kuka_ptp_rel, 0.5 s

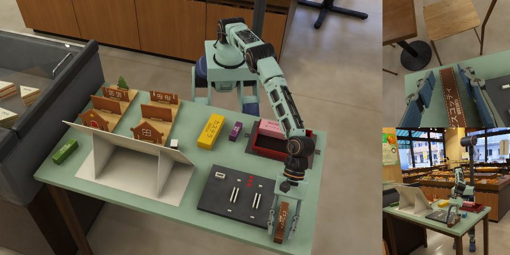R joints -9 68 7 44 -38 41 -126, 861 84 51, 58 -20 -79, -34 -94 -1, 48. Torso joints 289. Base. Camera 1454 -210 1180, -68 1 -73, 3 100 -1

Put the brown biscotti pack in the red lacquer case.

PTP_REL {A1 0.01, A2 0.07, A3 0.02, A4 -0.11, A5 0.01, A6 0.04, A7 -0.04}
GRIP(17.3)
